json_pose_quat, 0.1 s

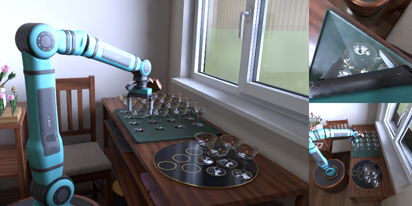R 277 461 872, 0 -1 -100, -98 18 0, 110. Base. Camera 743 -934 1295, -26 93 -25, 96 28 3
{"arm": {"position": [0.277, 0.461, 0.872], "rotation": [0.003, 0.640, -0.768, 0.002], "gripper": 0.110}, "base": [0.000, 0.000, 0.000]}

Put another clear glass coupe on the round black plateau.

{"arm": {"position": [0.277, 0.461, 0.866], "rotation": [0.003, 0.640, -0.768, 0.001]}}
